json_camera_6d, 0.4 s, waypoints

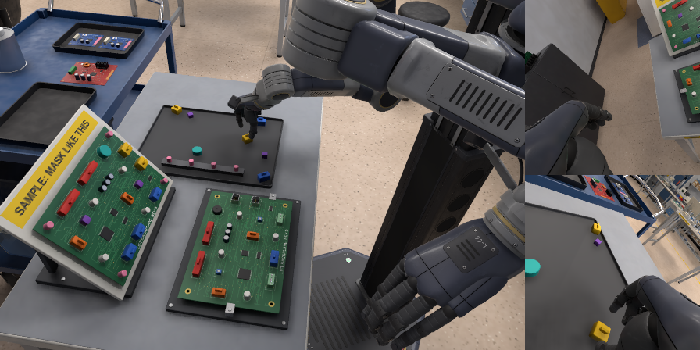R -46 -129 1128, -4 71 70, -53 -61 59, 26, tips 15 18 124, 15 76 125, 6 44 74, -10 40 66, -22 39 59. L 183 153 486, -3 71 70, 94 -21 26, 96, tips 15 12 123, 21 -106 124, 4 -106 125, -13 -107 122, -28 -104 102. Base. Camera 751, 4 -71 -70
{"right": {"position": [-0.046, -0.129, 1.128], "rotation": [-0.847, 0.348, -0.402, -0.530, -0.612, 0.587], "gripper": 0.026, "thumb": [0.015, 0.018, 0.124], "index": [0.015, 0.076, 0.125], "middle": [0.006, 0.044, 0.074], "ring": [-0.010, 0.040, 0.066], "little": [-0.022, 0.039, 0.059]}, "left": {"position": [0.183, 0.153, 0.486], "rotation": [-0.331, -0.672, 0.663, 0.943, -0.210, 0.258], "gripper": 0.096, "thumb": [0.015, 0.012, 0.123], "index": [0.021, -0.106, 0.124], "middle": [0.004, -0.106, 0.125], "ring": [-0.013, -0.107, 0.122], "little": [-0.028, -0.104, 0.102]}, "base": [0.000, 0.000, 0.000]}

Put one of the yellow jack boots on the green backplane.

{"right": {"position": [-0.042, -0.112, 1.146], "rotation": [-0.847, 0.348, -0.402, -0.530, -0.613, 0.586], "gripper": 0.011, "thumb": [0.015, 0.028, 0.124], "index": [0.015, 0.066, 0.126], "middle": [0.006, 0.044, 0.074], "ring": [-0.010, 0.040, 0.066], "little": [-0.021, 0.039, 0.059]}, "left": {"position": [0.183, 0.153, 0.486], "rotation": [-0.331, -0.672, 0.663, 0.943, -0.210, 0.258], "gripper": 0.096, "thumb": [0.015, 0.012, 0.123], "index": [0.021, -0.106, 0.124], "middle": [0.004, -0.106, 0.125], "ring": [-0.013, -0.107, 0.122], "little": [-0.028, -0.104, 0.102]}, "base": [0.000, 0.000, 0.000]}
